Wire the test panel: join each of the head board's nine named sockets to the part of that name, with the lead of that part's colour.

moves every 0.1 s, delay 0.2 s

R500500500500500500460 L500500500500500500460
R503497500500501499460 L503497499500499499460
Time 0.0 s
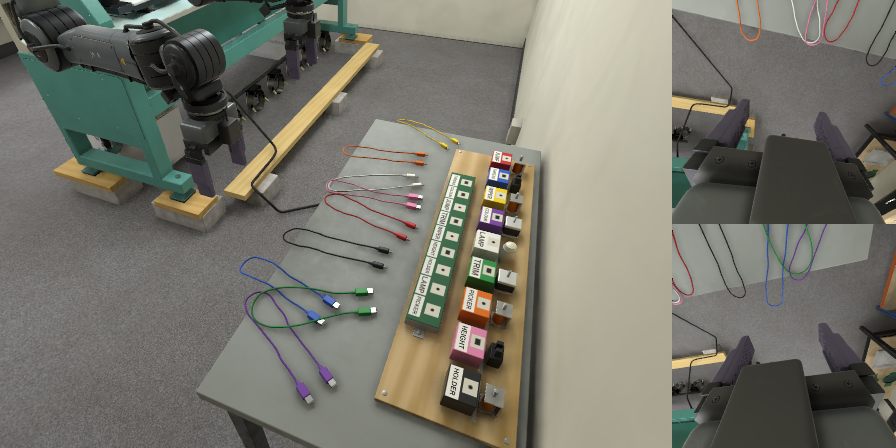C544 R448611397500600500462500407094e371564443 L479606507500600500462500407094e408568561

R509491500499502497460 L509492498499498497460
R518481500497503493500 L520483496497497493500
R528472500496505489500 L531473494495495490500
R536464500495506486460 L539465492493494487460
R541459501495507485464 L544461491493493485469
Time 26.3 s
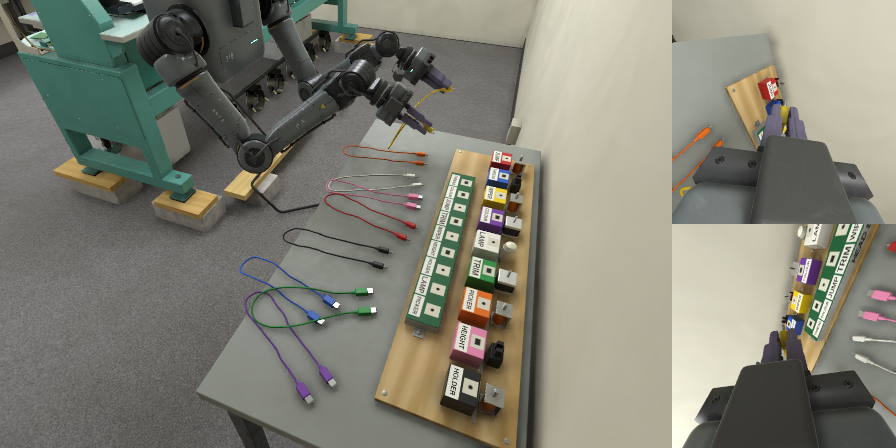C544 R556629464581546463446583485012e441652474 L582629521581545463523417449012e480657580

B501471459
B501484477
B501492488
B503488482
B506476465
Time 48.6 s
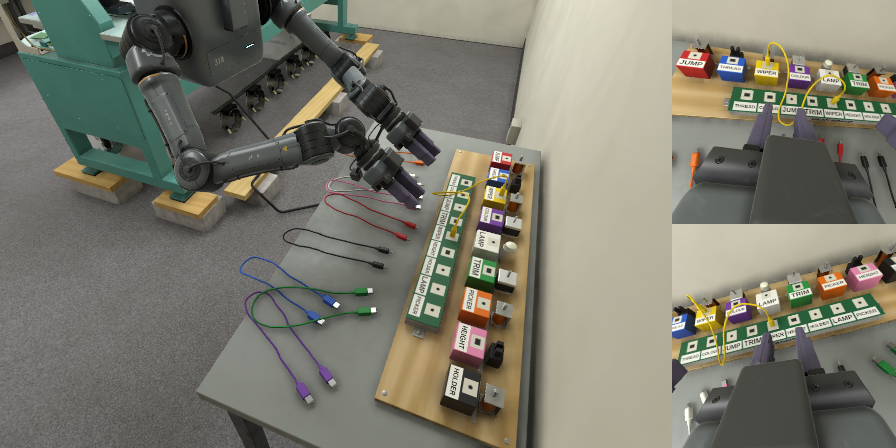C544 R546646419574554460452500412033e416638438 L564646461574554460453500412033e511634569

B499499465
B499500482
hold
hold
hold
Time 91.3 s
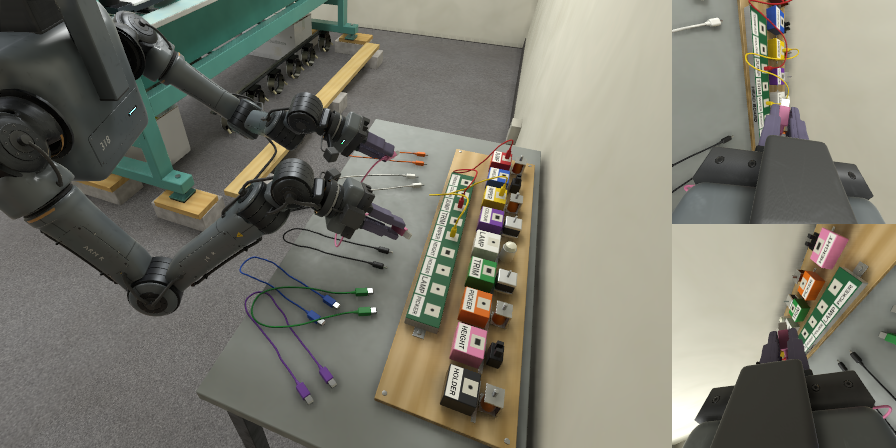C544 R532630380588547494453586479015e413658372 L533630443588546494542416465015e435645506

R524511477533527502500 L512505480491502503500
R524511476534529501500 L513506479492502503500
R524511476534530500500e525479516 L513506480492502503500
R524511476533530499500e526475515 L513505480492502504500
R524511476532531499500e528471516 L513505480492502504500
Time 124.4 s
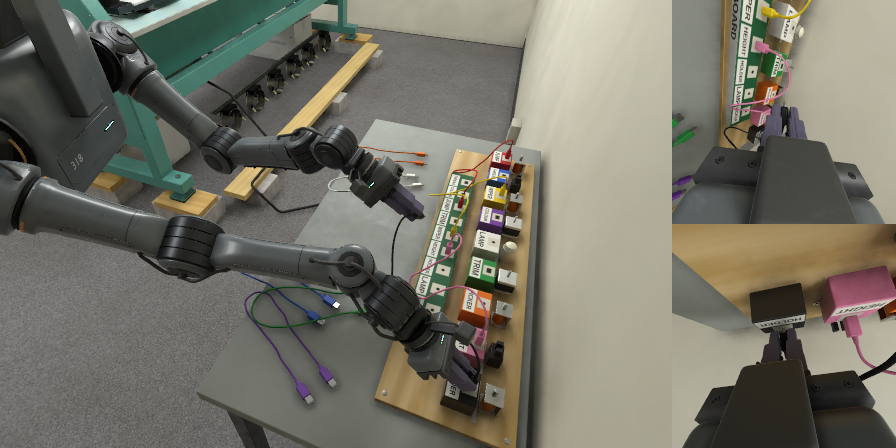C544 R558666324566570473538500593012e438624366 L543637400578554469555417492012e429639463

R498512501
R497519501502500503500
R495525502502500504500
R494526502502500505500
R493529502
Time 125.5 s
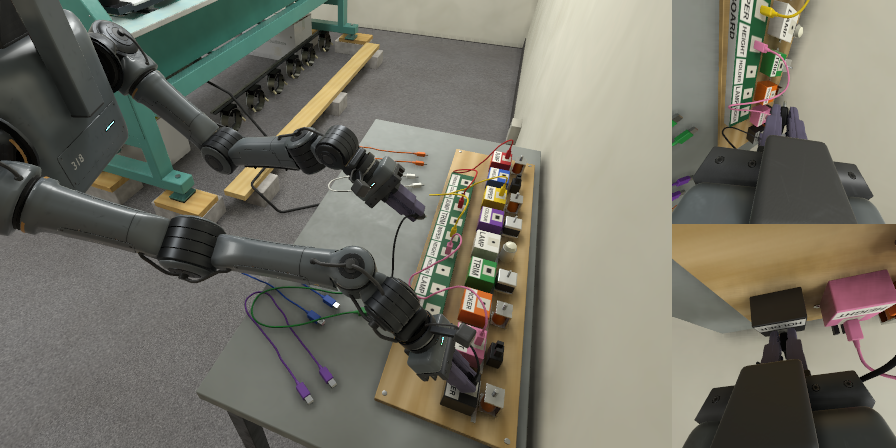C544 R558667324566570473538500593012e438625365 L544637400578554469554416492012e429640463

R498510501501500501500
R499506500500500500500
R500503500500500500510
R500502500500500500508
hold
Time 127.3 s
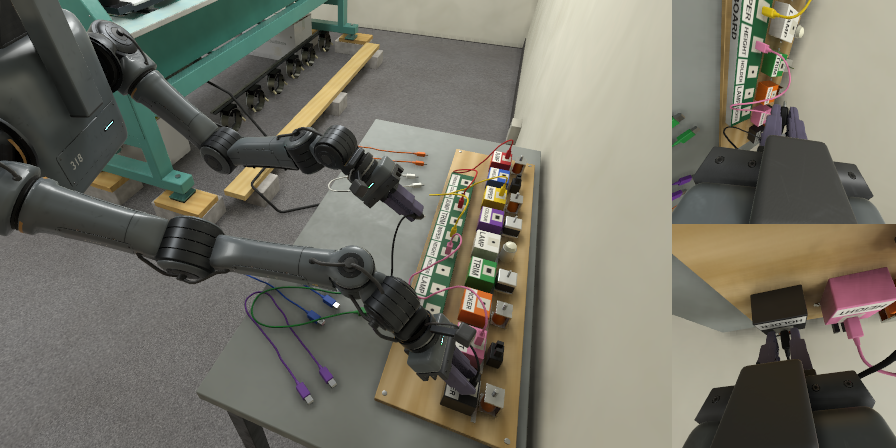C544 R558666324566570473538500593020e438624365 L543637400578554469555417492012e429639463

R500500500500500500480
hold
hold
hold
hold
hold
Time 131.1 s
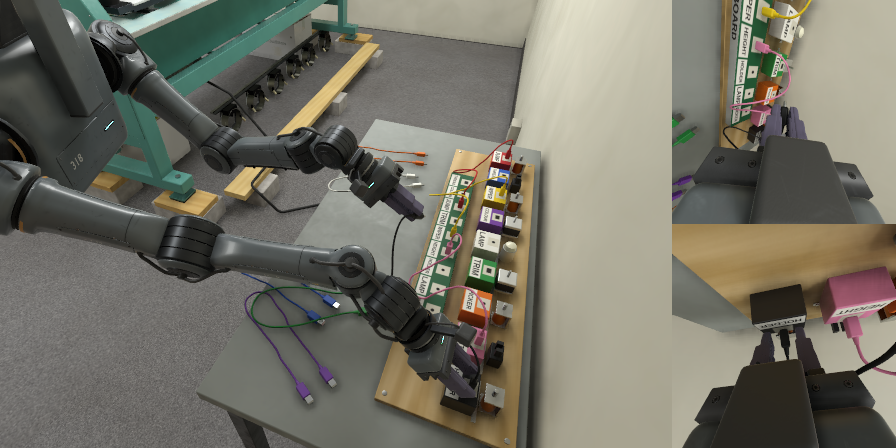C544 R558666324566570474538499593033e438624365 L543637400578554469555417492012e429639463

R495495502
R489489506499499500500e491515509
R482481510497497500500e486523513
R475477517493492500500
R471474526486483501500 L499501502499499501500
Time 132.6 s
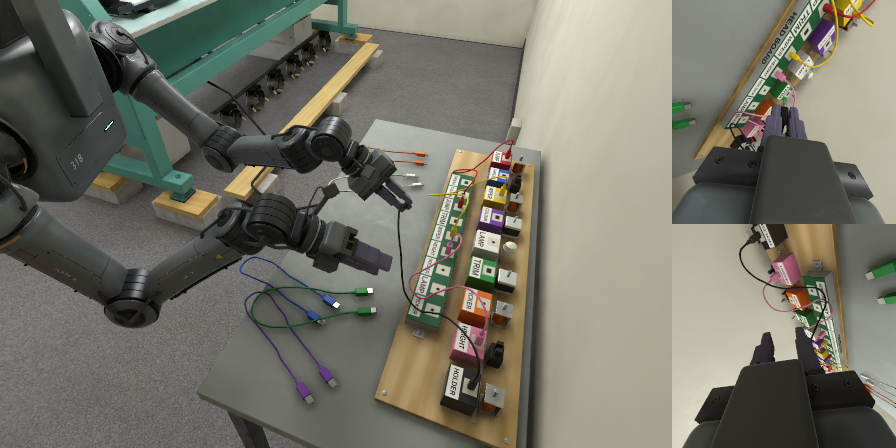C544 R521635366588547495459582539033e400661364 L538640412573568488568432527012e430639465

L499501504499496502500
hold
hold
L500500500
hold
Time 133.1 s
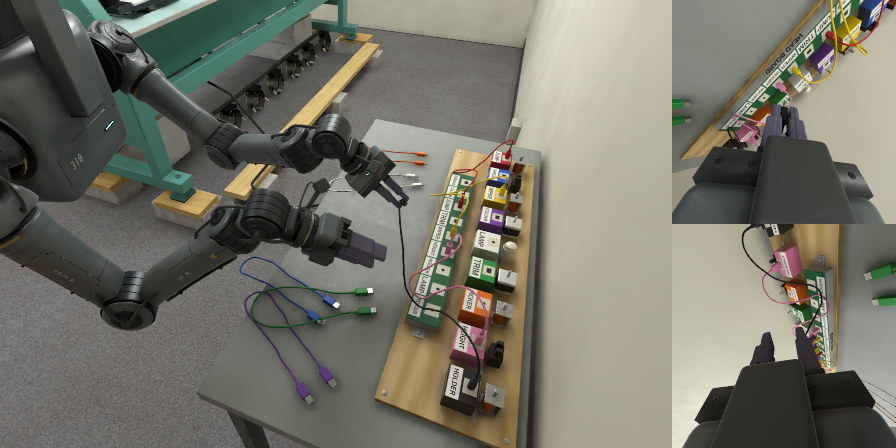C544 R520634368589546496458584534033e399662364 L537641415571570493568435534012e431638466

hold
B500499496
B499494483
B497488465
R499500496499500500500 B496484451
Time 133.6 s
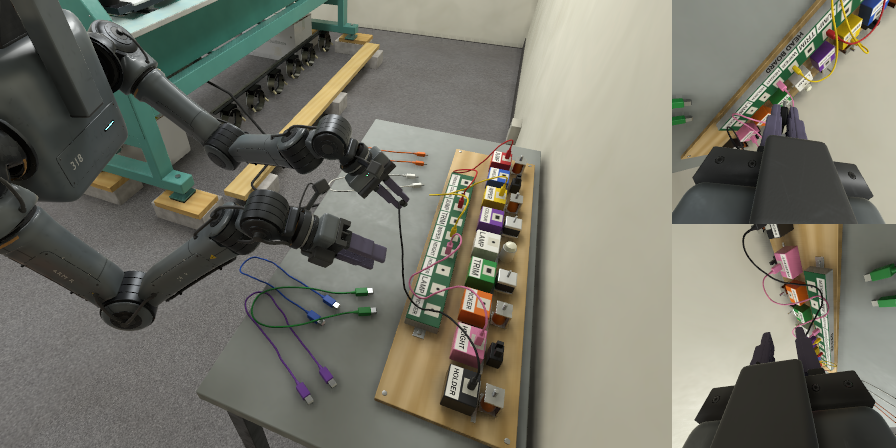C544 R519634364589546494459584536033e398662362 L537641411571570491569435532012e432638463

R498500496 B496483446
B496484451
B497488464
B499495483
hold
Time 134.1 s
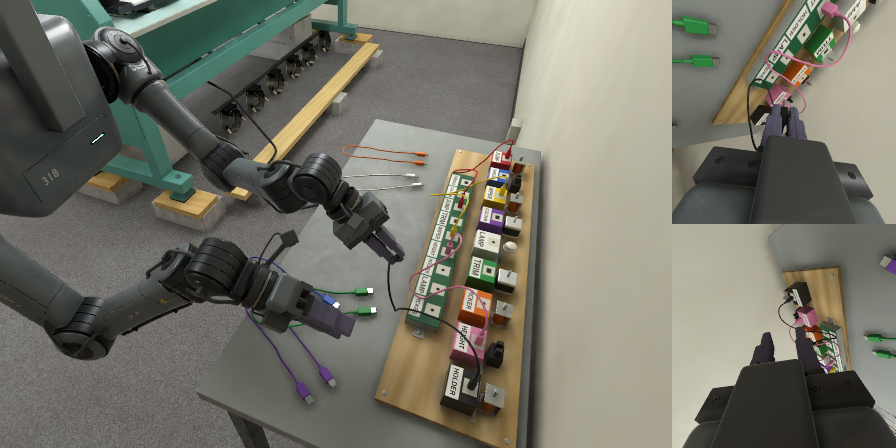C544 R502634326586545478466584541033e383662347 L528641369568570479574435520012e435638440

hold
hold
hold
hold
hold
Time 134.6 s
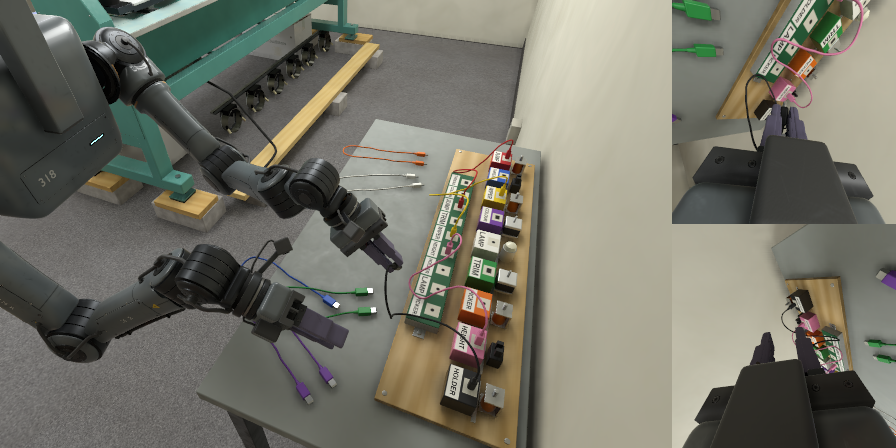C544 R502634326586545478466584542033e383662347 L528641369568570478574435519012e435638440

hold
R500500500496498501500 L505502504496496501500
R500500499491496502500 L511504508491492503500
R500500499485492504500 L520506515484485506500
R500500500479488506500 L529508522478478508500
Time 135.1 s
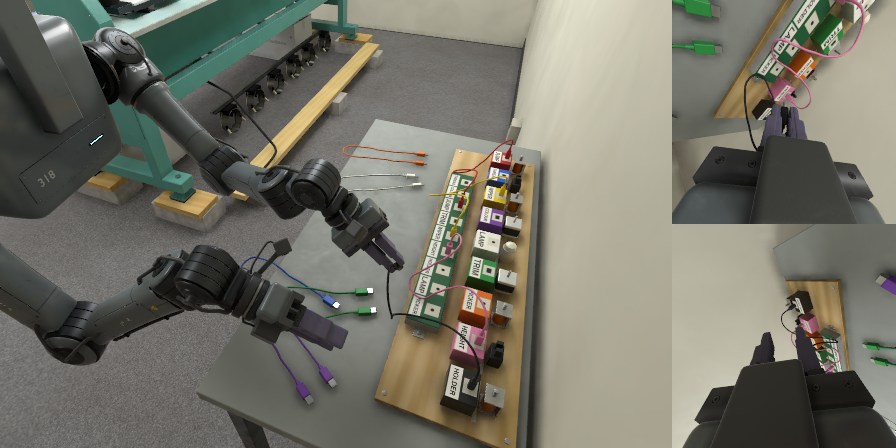C544 R502634326586545477464586535033e382662344 L531642370567570477574438528012e434638439

R500499501474486507500 L536510526473474509500
R500499500471485507500 L539512529471472510500
R500500499470484507500 L537514529472473510500
R501500500471484508500e497494474 L535515526476475509500e510482494
R500500501471484508500 L529519522483482507500
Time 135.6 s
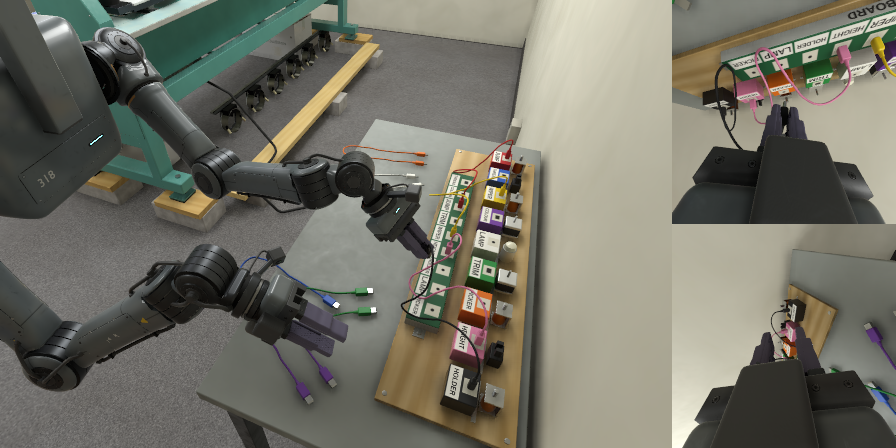C544 R502634326586545478450584479033e380660332 L550648385566570474554480582012e434633431

R500500500471484508500 L522522517489489504500
R500500500473486507500 L514522511494494502500
R500500500476488506500 L508519506
R500500500483491505500 L504513503
R500500500490494503500 L501507501
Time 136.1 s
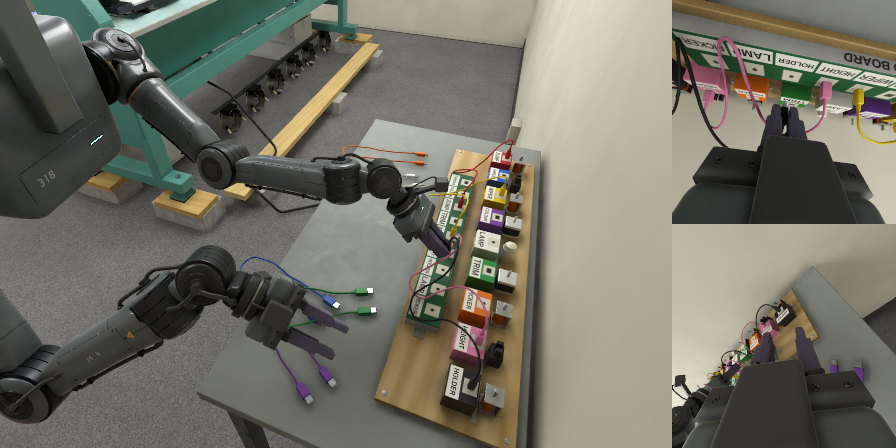C544 R502634326586545477454551427033e379655317 L560659393566571473537500593012e438627432

R500500500495497501500 L500503501
hold
hold
R500500501501500500500
hold
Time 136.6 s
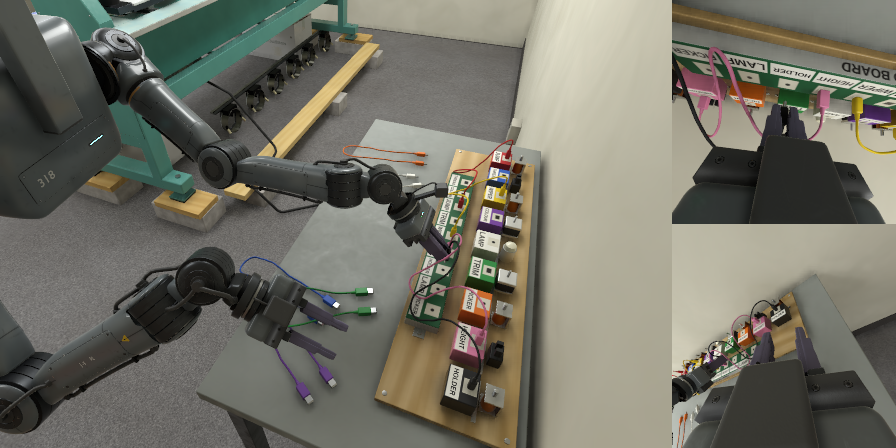C544 R502634326586545477457542420033e379654316 L561662393566570473537500593012e438627432

hold
hold
L500503500
L500507500
L500512501
L500515501
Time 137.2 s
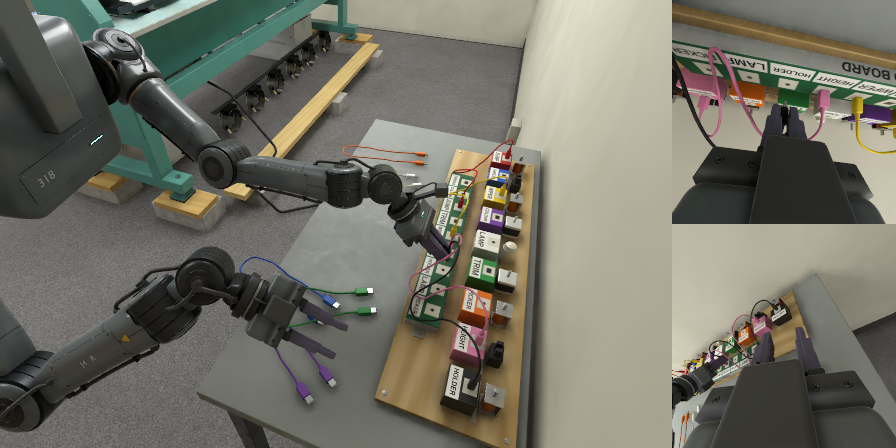C544 R502634326586545478457543420033e379655316 L561662393566570473538500593012e438628432

L499513500
L499510500
L500508500
L500506500
hold
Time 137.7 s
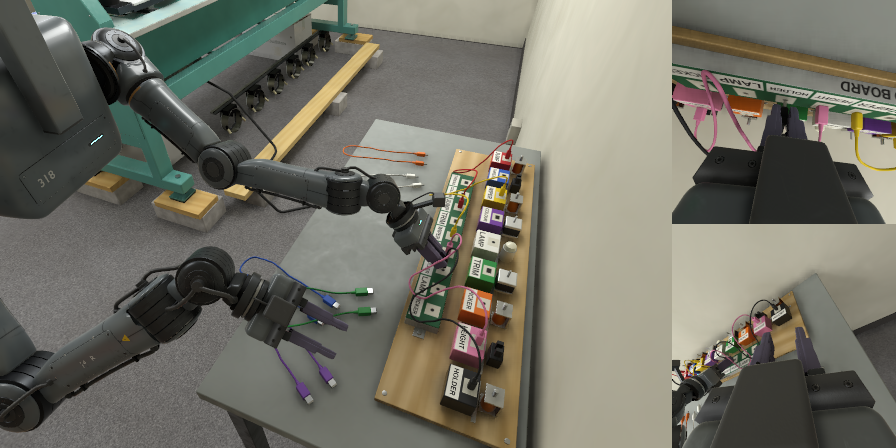C544 R502634326586545478457543420033e379655316 L561669393566570473538500593012e438629433

hold
L499507501
L498511501
L497518502501500503500
L496523502501500504500
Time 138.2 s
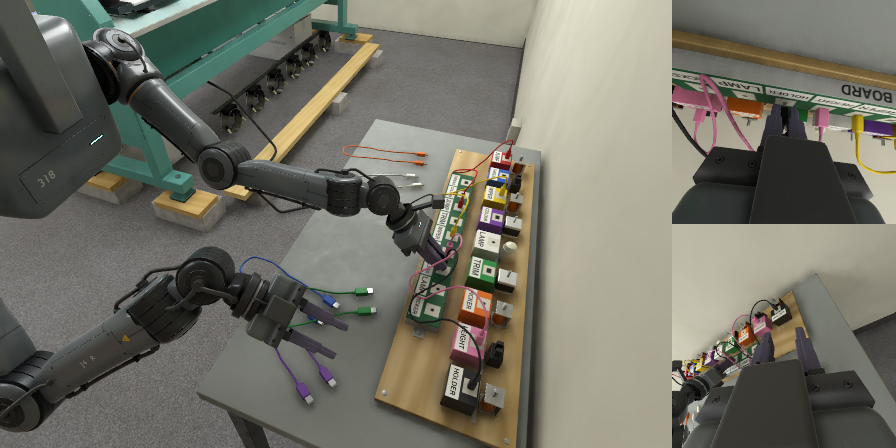C544 R502634326586545478457543420033e379655316 L561669393567569473538500593012e438629433

L495524503502500505500
L494526503
hold
R498501500 L493526503
hold
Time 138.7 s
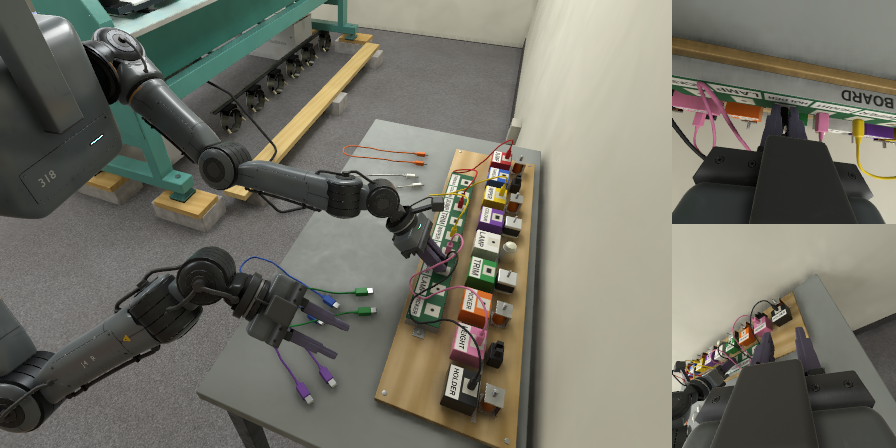C544 R502634326586545478457543420033e379654316 L561671393566570473538500592012e437629433

hold
L495519503501499505500
L496512502501499504500
L498505501501499502500e505497504
L500498501
L500497501500500501500
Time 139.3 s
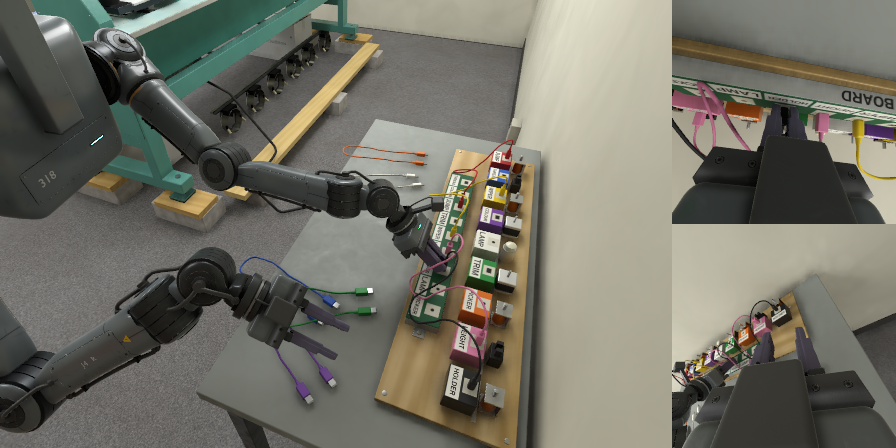C544 R502634326586545478457543420033e379655316 L561671393566570473538500593012e438630433

hold
hold
hold
L500497501501500500521
hold
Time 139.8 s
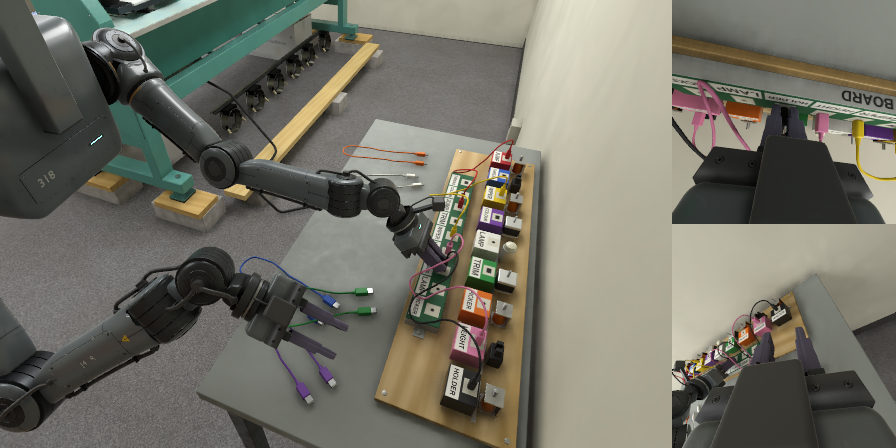C544 R502634326586545478457543420033e379655316 L561671393566570473538500593012e439629434

hold
hold
L500498501
hold
hold
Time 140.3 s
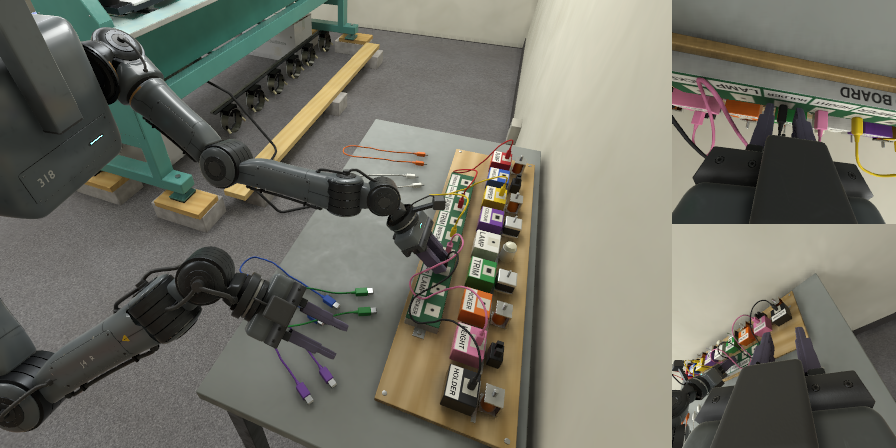C544 R502634326586545478457543420033e379654316 L561670394566570473538500593033e439628434

L500501500
hold
hold
L498499500
L494495502
L488488505
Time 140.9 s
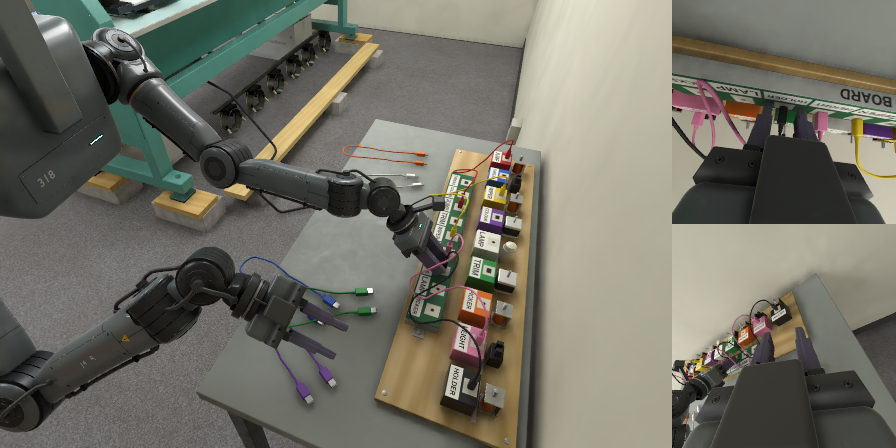C544 R502634326586545478457543420033e379655316 L561670393566571473538500593033e438629434

L480480509
L472474511
L467471512502502499500
L466473511507506496500e481527513
R501501502499499501500 L469478507515513492500
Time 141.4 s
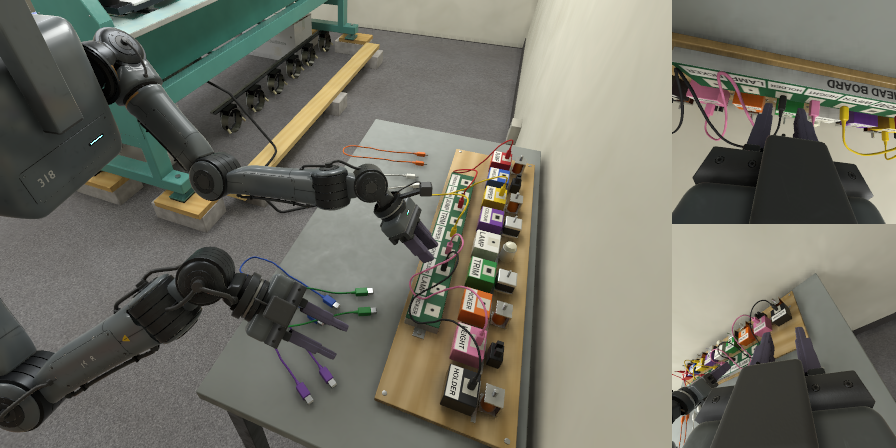C544 R502634326586545478457543420033e379655316 L550660398566570473538499592033e427640432

R503503504497497501500 L474485501525520489500
R505504506496494502500 L481491495534527486500
R507505507495492503500 L485495492540531484500
R508507510494491503500 L486496491542531484500e516503546
R508507511493490503500 L485496491544531486500e522495546
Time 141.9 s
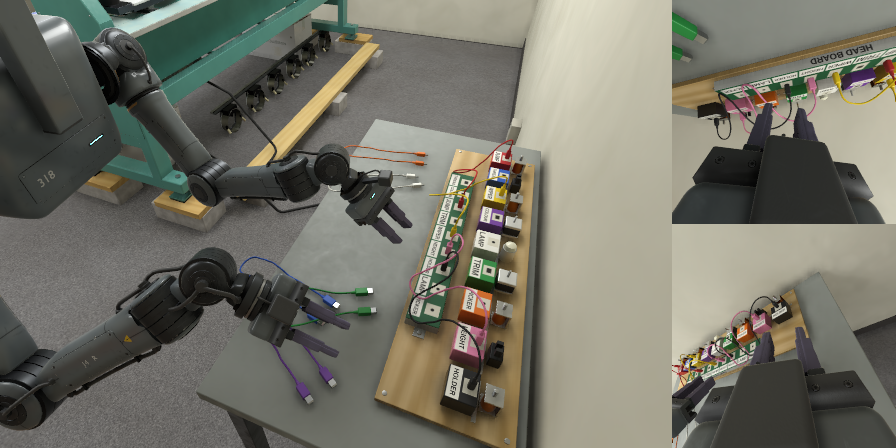C544 R503635328586547481462538416033e381655319 L535651398571567479562453563033e425651450

R508507511492490503500 L485496491545531488500e525487540
R509507511492490503500 L486496491546530489500
R509507510492489503500 L486496491547529490500
R508508511492489502500 L486496491547528492500
R508508511493490502500 L486496491548527493500
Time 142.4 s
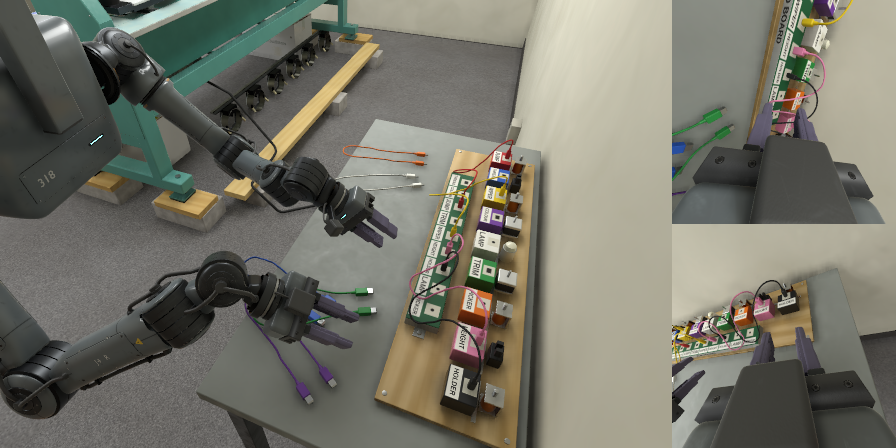C544 R508639334586550491477523405033e384655322 L527648393579561491555424466033e439643471

R508508510493490502500 L486496492547525495500
R508507511492489502500 L488496493543522497500
R507507510492489502500 L490497494535518499500
R507506509493490502500e508493496 L492498496524512500500
R506505507495493501500e507493496 L496499497513506500500
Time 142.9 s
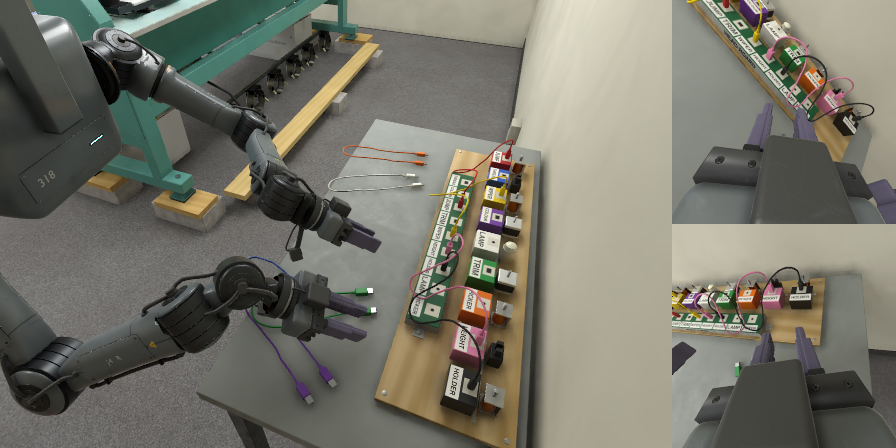C544 R512644340585552501497507400033e388652321 L519646389584555504515483403033e449631472

R504504505497495501500 L499499498
R502502503498497501500
hold
R500500501
hold
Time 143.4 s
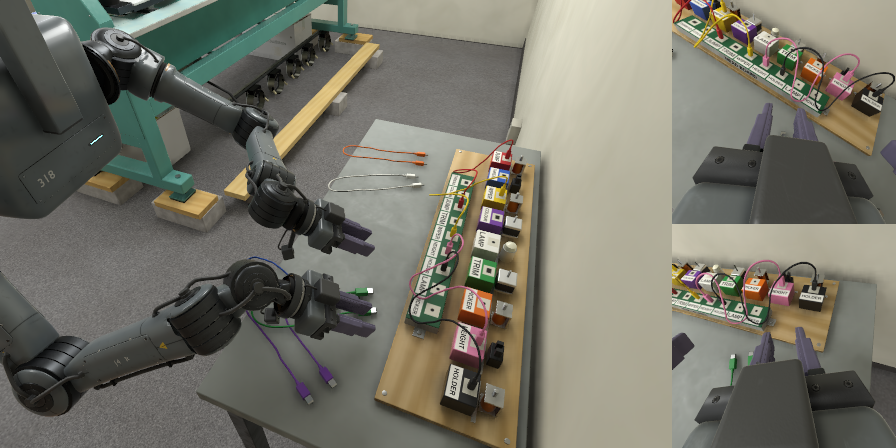C544 R515646343584554506507500400033e391650320 L518646388584554506507500400033e449630471

hold
R497509503500500503497 L497507498500500503497
R494519506500500508500 L494515496500500506500
R494528508499500511500 L490525493499500509500
R498533509499500513500 L488532490499500511500
R502528507499500510500 L492533491500500510500
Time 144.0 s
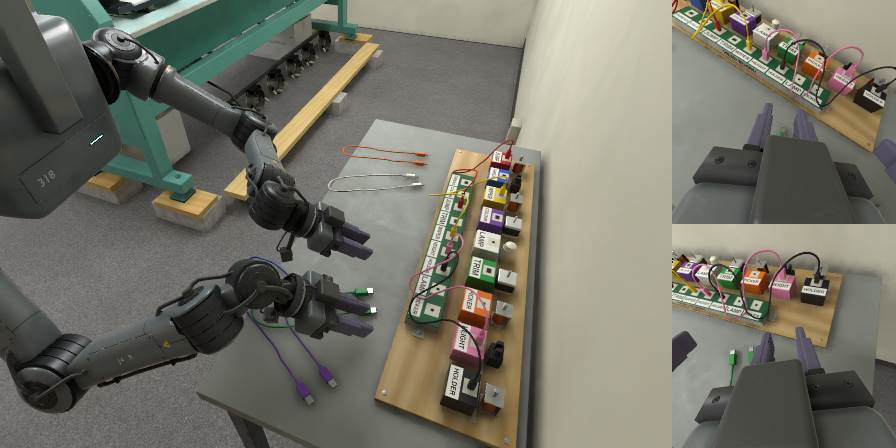C544 R513652345579561506507500400030e392651324 L516650386580559506508500400033e446635468

R506518505499500506500 L499527493499500508500
R505510502500500503500 L504518496499501505500
R503504501 L507510499
R502501500 L505505501
R501500500 L502501500500500500500
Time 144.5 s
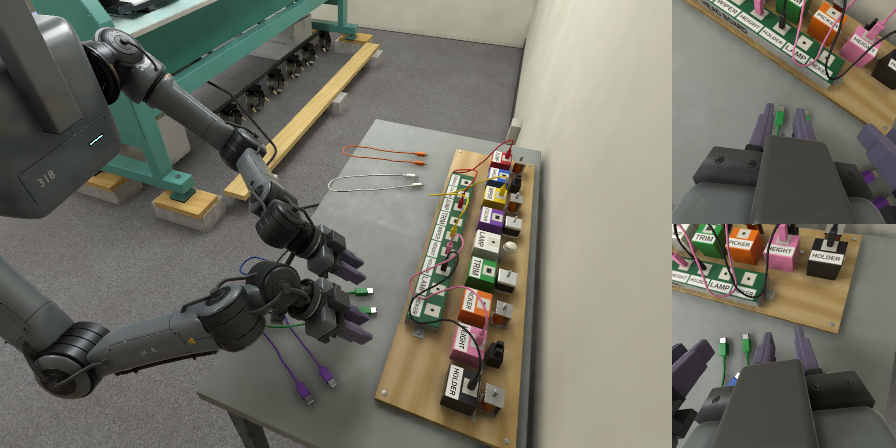C544 R515663348571571505507500400030e396649327 L514665383571571505507500400030e441640463

hold
hold
hold
L501506501
L501513501
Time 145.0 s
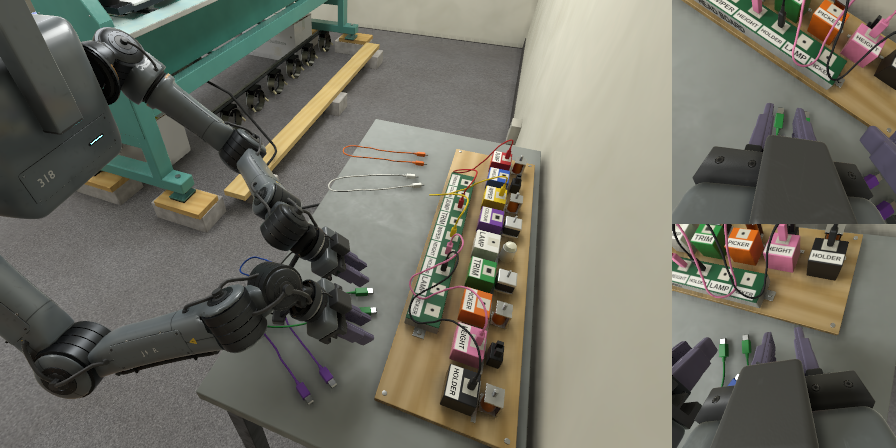C544 R515663348571571505507500400030e396649327 L515665383571571505507500400030e441640462

L501521501
L501526500
L500524500500499500500
L500519500
L500512500
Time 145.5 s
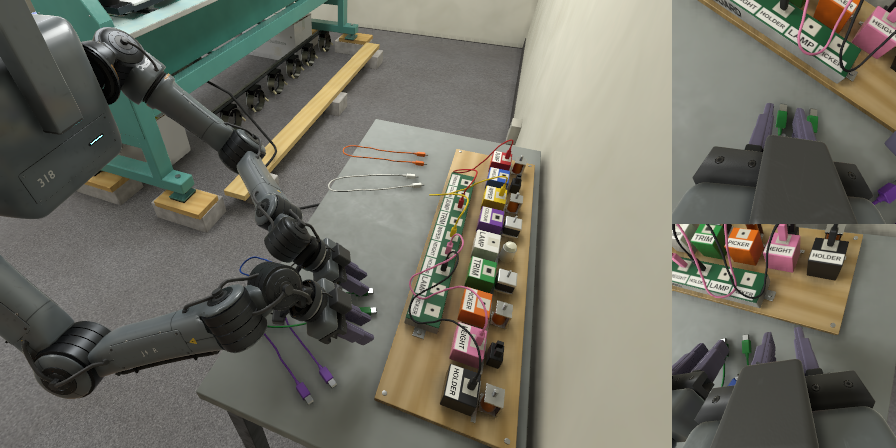C544 R515663348571571505507500400030e396649327 L516677383571571506508500400030e440641463

L500507500
L500503500
hold
L500502500500500500470
hold
hold
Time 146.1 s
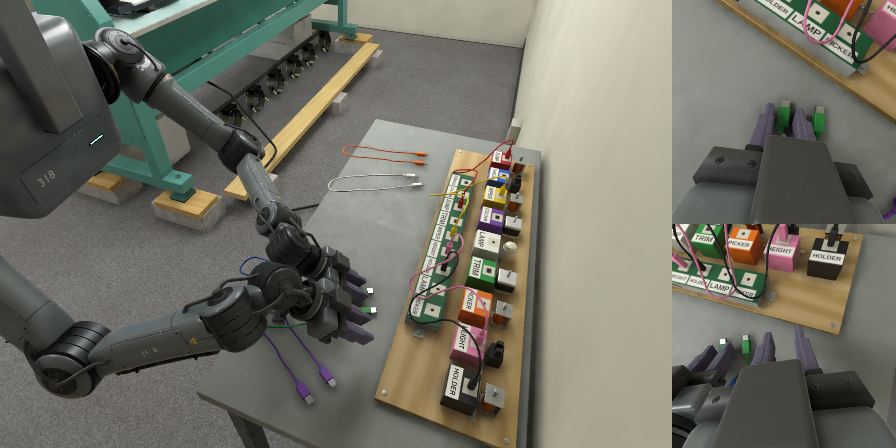C544 R515663348571571505507500400030e396649327 L516680383571570506508500400030e440641463

hold
hold
hold
L500501500
R499500501 L500497501
R499500504 L499492504
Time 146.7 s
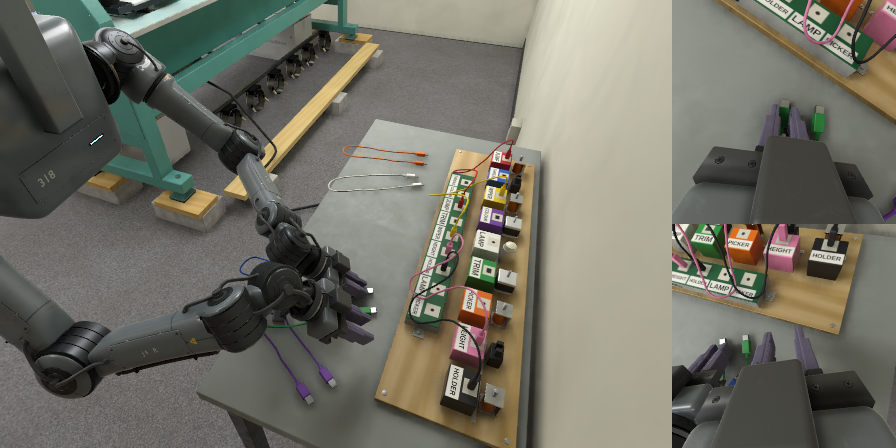C544 R515663348571571505507500400030e396649327 L516680383571570506508500400015e440641463

R498500514 L499486514
R497499525 L499485526
R495500536 L498490538
R495500540 L497494544
R498502535 L497497535
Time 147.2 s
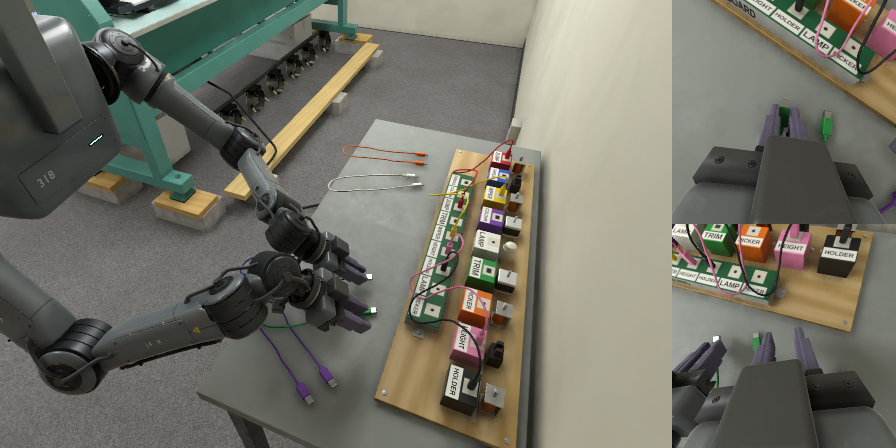C544 R514662358571571505507500400030e396650330 L515674394571571505508500400015e438644473

R504504526 L498498522
R509506512 L500499509
R510505504500499500500
R507504501
hold
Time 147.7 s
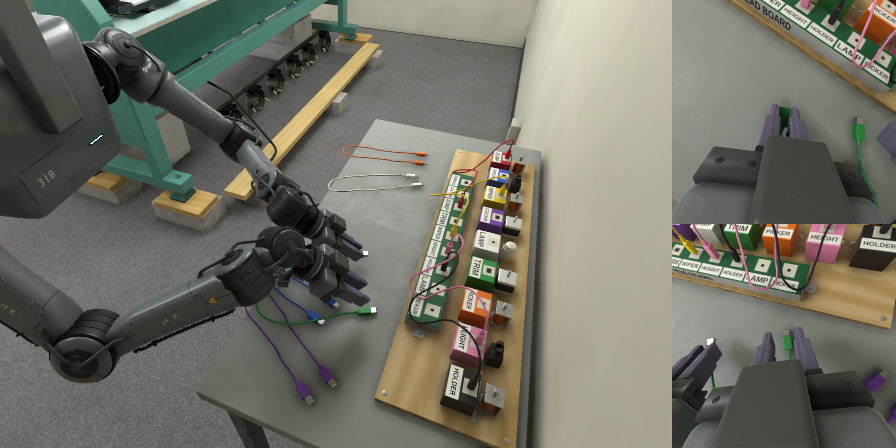C544 R516665370571571505508500400030e399649333 L514673405571570506508500400015e435646482

hold
R500500500
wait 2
R500506500
R500513500
R500521500
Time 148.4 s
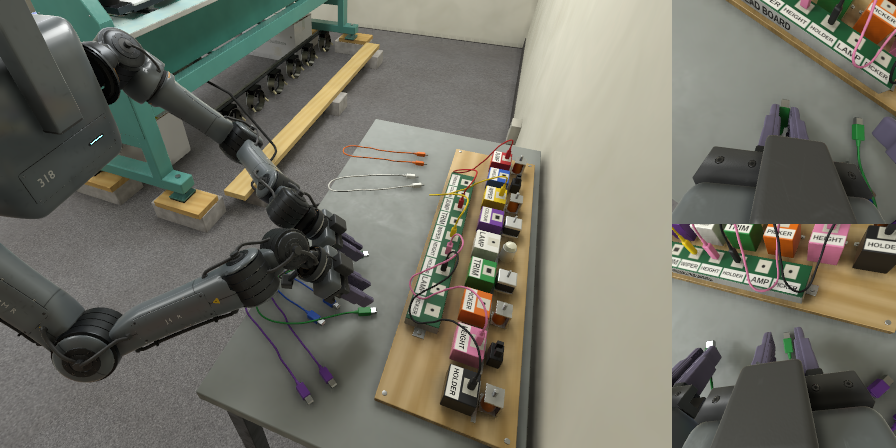C544 R517666370571571506508500400030e399649333 L514673405571571506508500400015e435646482

R500526500
R500524500e497500492
R500519500
R500512499500501500500
R499508500500501500470
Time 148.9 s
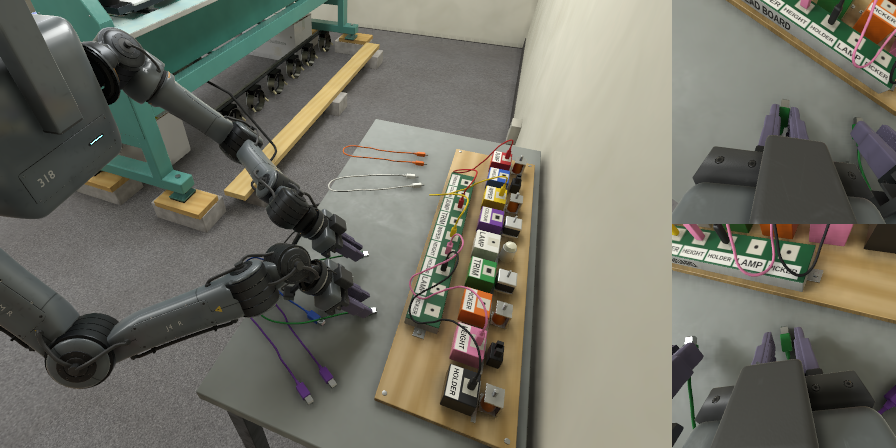C544 R517677370571571506508500400030e398649330 L514673405571571506508500400015e435646482

hold
hold
hold
R500502501
hold
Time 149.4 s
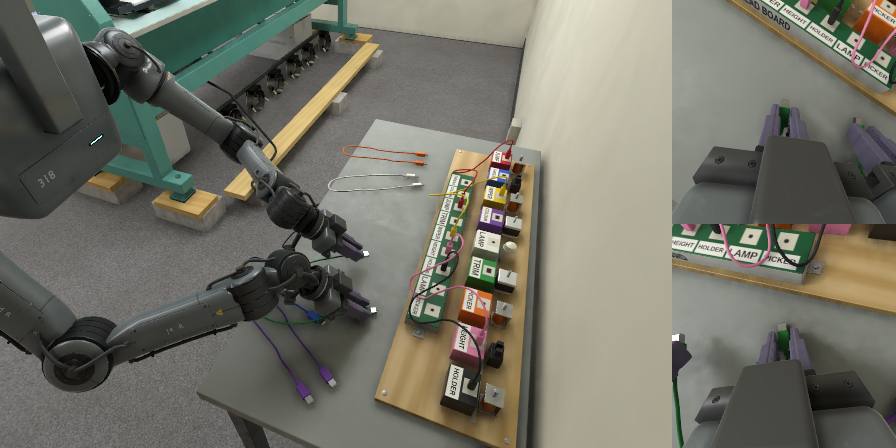C544 R517680370571570505507500400015e397649329 L514673405571571506508500400015e435646482

R500501501
R500497501 L500498501
R500492501 L500496501
R500481500501501500500 L501491501499500500500
R499472497503504499500 L502484502496499498500
R498463494507510497500 L505473505491496495500
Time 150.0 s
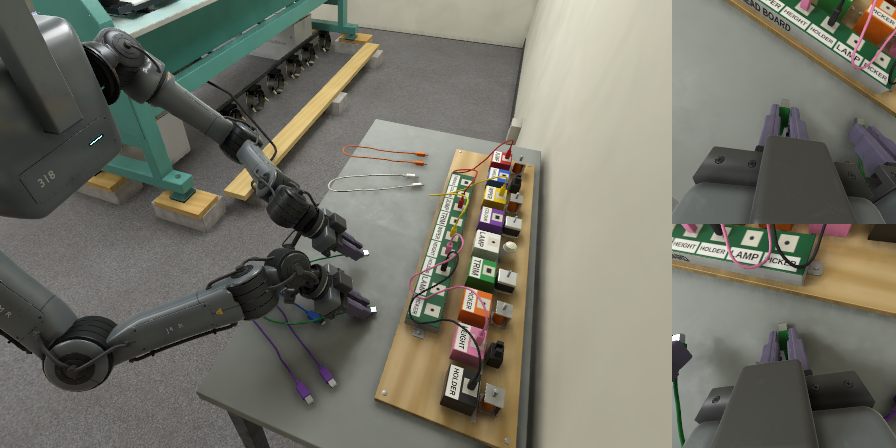C544 R517677370571571505507500400015e398649330 L514672405571571505508500400015e435646482

R496458491511516495500 L508463509486494493500
R494455488516522492500 L511455512480492492500
R492454485520527490500 L512451512475490491500
R492457485523528489500 L512453511469488492500e494503512
R493462486525527489500 L511458511465487494500e489508505
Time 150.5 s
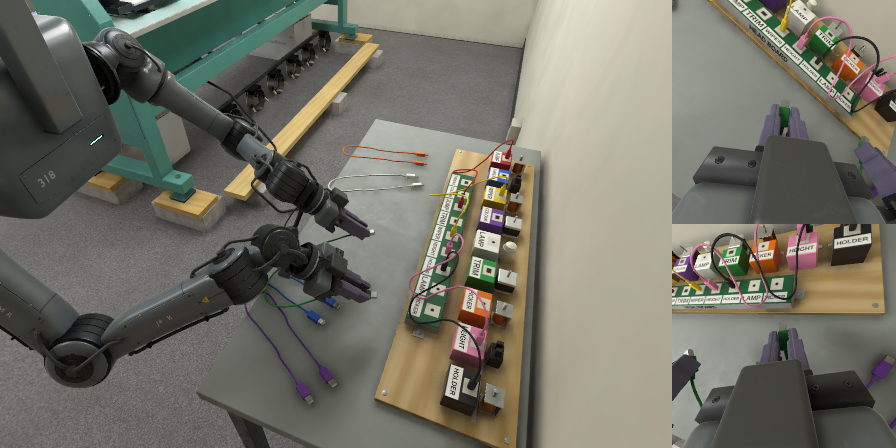C544 R514655365578563498479523405015e394652331 L518652410578562495517472406015e434646488

R494467487526527489500 L510462510465487496500e484515493
R494470488526526489500 L508469508468489498500e482518483
R494474488525523489500 L506478506476492499500e487513485
R495477490523520489500 L504486504485495500500
R497484494516514492500 L502493503493498500500
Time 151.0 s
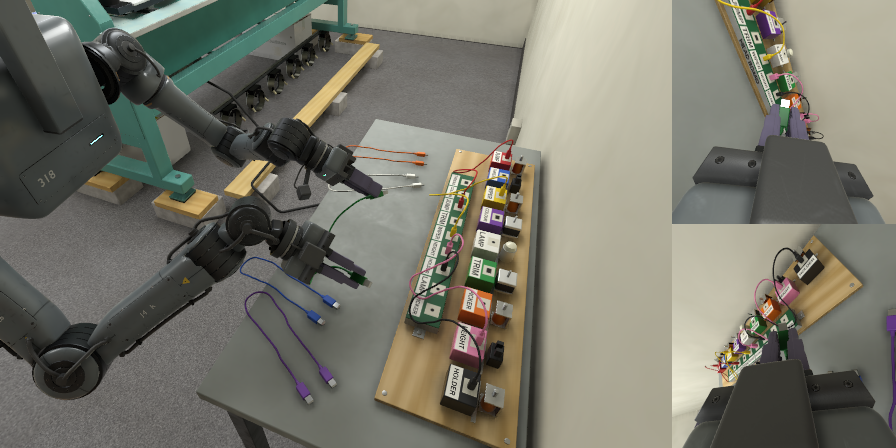C544 R510635358585551484449569448015e395648324 L524632415586548480531422446015e426654483

R498489496509508495500
R499495498505504497500 L500501500
hold
hold
hold
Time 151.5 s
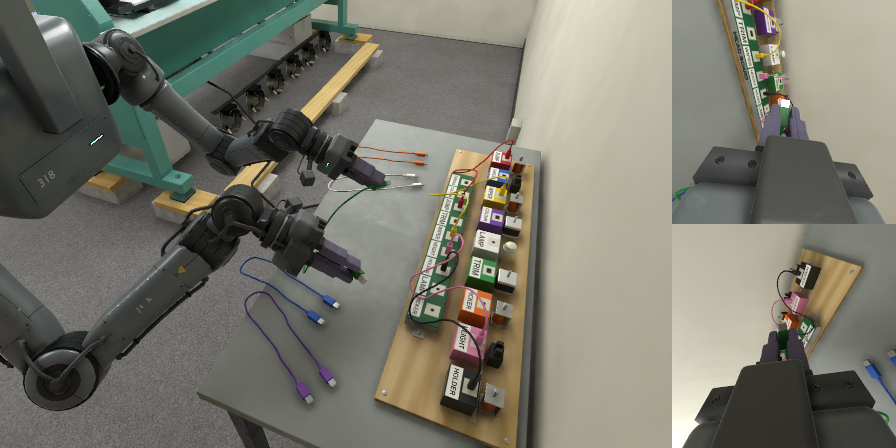C544 R509629355587545478450583476015e397645321 L524629416586546478532417454015e424655481

hold
hold
hold
hold
hold
